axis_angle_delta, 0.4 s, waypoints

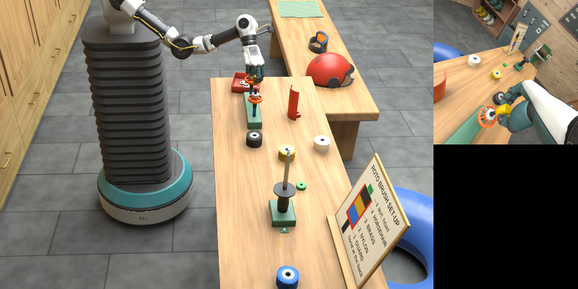R 563 -494 1110, -1 0 -100, 26 -97 0, 18, tips 16 29 124, 24 61 125, 6 63 126, -10 42 56, -22 42 51. Base. Camera 309 -2299 2152, 4 79 -61, 100 -5 0

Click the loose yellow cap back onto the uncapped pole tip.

position: 0.1 0.1 -0.6; rotation: -0.16 -0.98 0.12 0.1; gripper: 0.3; thumb: -0.1 1.1 -0.3; index: -0.1 -0.3 -0.1; middle: 0.0 -0.7 -0.3; ring: 0.0 0.0 0.0; little: 0.1 0.0 0.1
base: 0.0 0.0 0.0
